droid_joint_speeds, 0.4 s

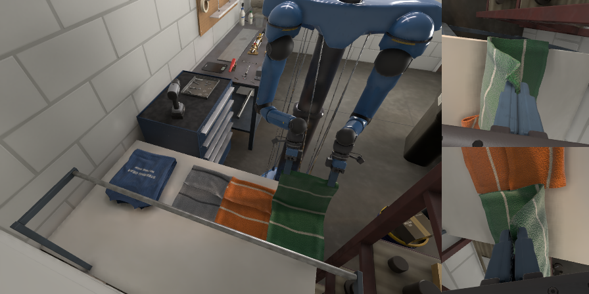R joints -41 -15 130 -17 -91 -54, 376 -47 1049, 50 4 -87, -87 0 -50, 8. L joints -21 -23 136 -12 -86 -71, 377 153 1049, 50 4 -87, 87 -1 50, 5. Torso joints 836. Base. Camera 1064 -111 1902, -63 -25 -74, -35 94 -2

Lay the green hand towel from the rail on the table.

[-0.10, -0.07, -0.13, 0.12, -0.13, 0.17, 0.93, 0.02, -0.13, -0.11, 0.15, -0.04, 0.01, 1.00, 0.000, 0.000, 0.000, 0.000]
